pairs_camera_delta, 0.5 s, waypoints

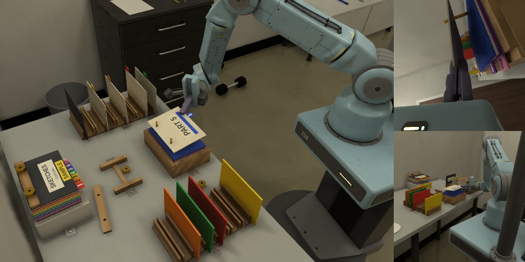R -40 -54 1013, -37 69 -62, 7 68 73, 1. Base. Camera 1507, 5 -74 -67

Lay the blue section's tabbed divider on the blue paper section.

position x=-1 y=+18 z=+17 rotation rx=+0.0 ry=+0.0 rz=+0.1 grip=-1 | base forward=+0 left=+0 turn_left=+0.0
